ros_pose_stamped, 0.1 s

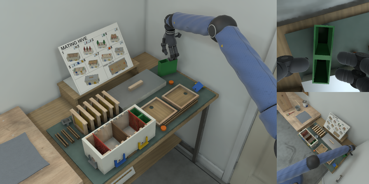R -89 -1249 151, -1 0 -100, 7 100 0, 43, tips 0 -34 158, 15 32 160, -15 32 160. Base. Camera 818 -18 1189, -36 -65 -66, -87 49 -1
pose: {position: {x: -0.0894, y: -1.2492, z: 0.1512}, orientation: {x: -0.035, y: -0.999, z: 0.000, w: 0.006}}
gripper: {position: 0.0429}
thumb: {thumb_x: 0.0000, thumb_y: -0.0336, thumb_z: 0.1585}
index: {index_x: 0.0152, index_y: 0.0319, index_z: 0.1600}
middle: {middle_x: -0.0152, middle_y: 0.0317, middle_z: 0.1599}
base: {forward: 0.0000, left: 0.0000, turn_left: 0.000}

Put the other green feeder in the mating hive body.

pose: {position: {x: -0.0894, y: -1.2489, z: 0.1506}, orientation: {x: -0.035, y: -0.999, z: 0.000, w: 0.006}}
gripper: {position: 0.0426}
thumb: {thumb_x: 0.0000, thumb_y: -0.0342, thumb_z: 0.1588}
index: {index_x: 0.0152, index_y: 0.0318, index_z: 0.1600}
middle: {middle_x: -0.0152, middle_y: 0.0320, middle_z: 0.1602}
base: {forward: 0.0000, left: 0.0001, turn_left: 0.000}
